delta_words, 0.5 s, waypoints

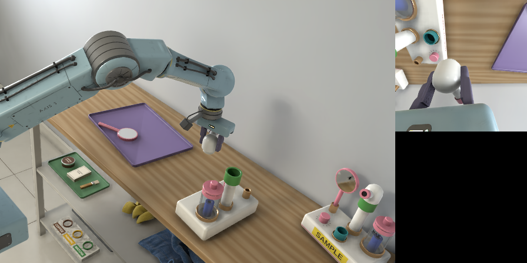R 127 632 952, 1 100 0, -84 1 54, 44. Base. Camera 818, 9 53 84, 99 -17 0

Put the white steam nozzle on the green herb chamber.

R right 37 up 30 near 77 ccw 41 close 10 B500500500
